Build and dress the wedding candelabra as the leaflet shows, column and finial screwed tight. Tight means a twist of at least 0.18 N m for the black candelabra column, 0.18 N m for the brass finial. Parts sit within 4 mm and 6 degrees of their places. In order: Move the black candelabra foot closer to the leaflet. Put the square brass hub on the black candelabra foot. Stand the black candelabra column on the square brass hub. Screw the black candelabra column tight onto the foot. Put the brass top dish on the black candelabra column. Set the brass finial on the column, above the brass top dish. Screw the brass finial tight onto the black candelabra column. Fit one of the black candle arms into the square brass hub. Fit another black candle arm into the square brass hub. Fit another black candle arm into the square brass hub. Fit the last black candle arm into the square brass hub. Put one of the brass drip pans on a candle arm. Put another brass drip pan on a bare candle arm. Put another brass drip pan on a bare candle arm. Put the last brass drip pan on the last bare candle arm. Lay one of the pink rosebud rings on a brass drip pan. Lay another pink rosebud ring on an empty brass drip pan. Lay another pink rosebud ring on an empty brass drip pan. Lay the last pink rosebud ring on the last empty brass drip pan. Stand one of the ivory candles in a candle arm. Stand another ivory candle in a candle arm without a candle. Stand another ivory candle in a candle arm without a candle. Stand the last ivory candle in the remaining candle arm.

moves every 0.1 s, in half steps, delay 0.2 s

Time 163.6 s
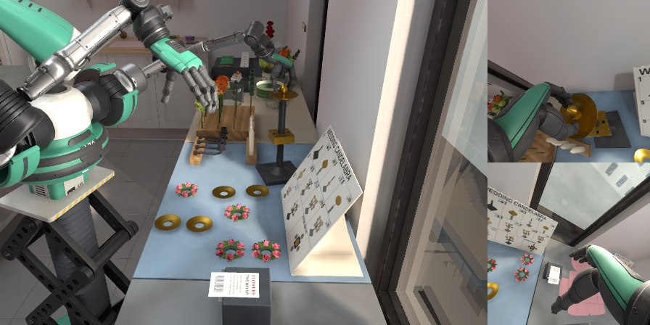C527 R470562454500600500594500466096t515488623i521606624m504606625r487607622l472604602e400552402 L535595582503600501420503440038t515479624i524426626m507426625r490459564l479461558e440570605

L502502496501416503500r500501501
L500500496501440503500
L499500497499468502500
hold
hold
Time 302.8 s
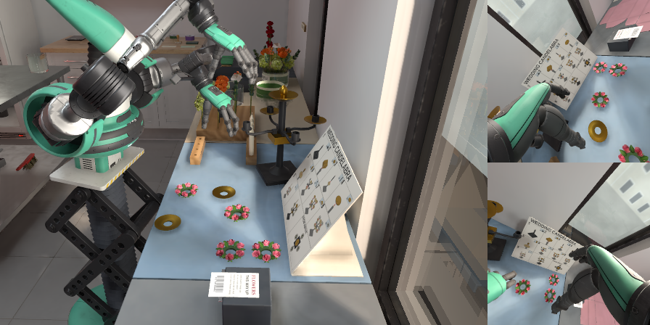C527 R492562506500600500597500476096t515488623i521606624m504606625r487607622l472604602e428552447 L479616537502600499416502553096t515509624i524398625m507397625r490460566l478461559e465581637

L444576432
L441578438
L440578441e525528408
L438580445e518532409
L436582449500502500500e511538410
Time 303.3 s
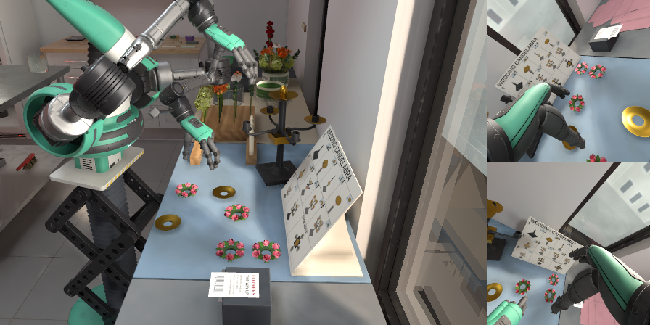C527 R492562506500600500597500476096t515488623i521606624m504606625r487607622l472604602e428552447 L463638517501600499415501553096t515509624i524398625m507397625r490460566l478461559e477588608

L435582450500504500500
L433584454500504500500
L438580458499504502500
L443570466497504501500
L460548476
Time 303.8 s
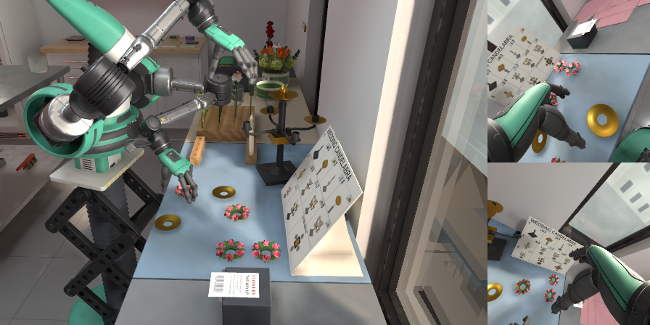C527 R492562506500600500597500476096t515488623i521606624m504606625r487607622l472604602e428552447 L448658506501600500417501555096t515509624i524398625m507397625r490460566l478461559e478597589

L480522490500502500500
hold
hold
hold
hold
